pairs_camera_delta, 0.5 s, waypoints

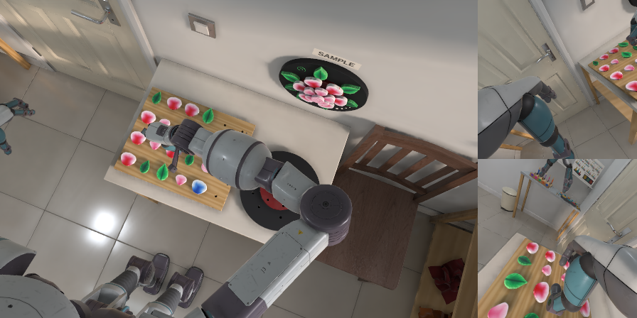R -254 -52 1320, 0 22 98, -87 -49 11, 29, tips 24 24 134, 25 93 135, 8 54 93. L -706 -92 1227, 0 22 98, -36 91 -21, 119, tips 22 14 152, 30 -130 154, 6 -130 154. Base. Camera 1412, 0 -23 -97

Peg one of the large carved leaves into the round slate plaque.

R: position x=+33 y=-60 z=+99 rotation rx=+0.2 ry=-0.2 rz=+0.5 grip=+1 thumb thumb_x=+0 thumb_y=+0 thumb_z=+0 middle middle_x=+0 middle_y=+0 middle_z=+0 | L: position x=+0 y=+0 z=+0
